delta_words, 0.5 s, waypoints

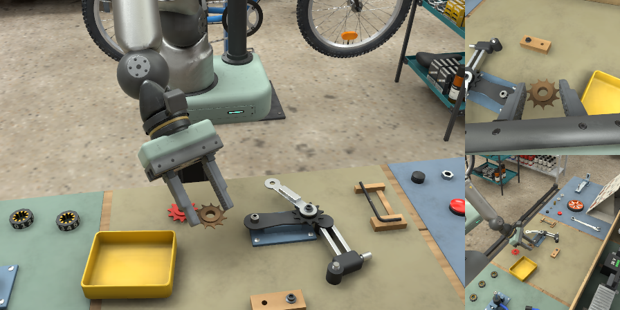R -37 472 476, 44 64 -64, -83 1 -56, 45. Base. Camera 1426, -1 62 79, 100 1 0

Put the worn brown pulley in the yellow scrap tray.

R left 80 down 6 near 34 tipnear 2 cw 27 close 10 B500500500
